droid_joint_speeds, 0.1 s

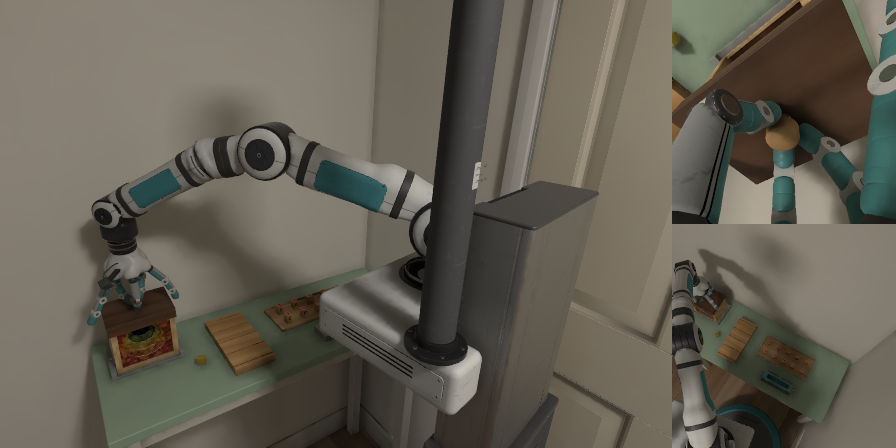R joints -34 64 53 -7 60 44, 675 382 170, 9 -7 -99, 99 -12 10, 19, tips 0 -18 145, 100 -33 140, 10 14 146, -11 15 146, -89 -29 145. Torso joints 793. Camera -306 628 711, 68 -65 -34, -68 -73 2

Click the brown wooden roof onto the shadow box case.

[0.01, -0.01, 0.01, 0.00, -0.01, -0.01, 0.97, 0.000, 0.000, 0.000, 0.000, 0.000, 0.000, 0.000, 0.000, 0.000, 0.000, 0.000, 0.000, 0.000, 0.000, 0.000, 0.000]
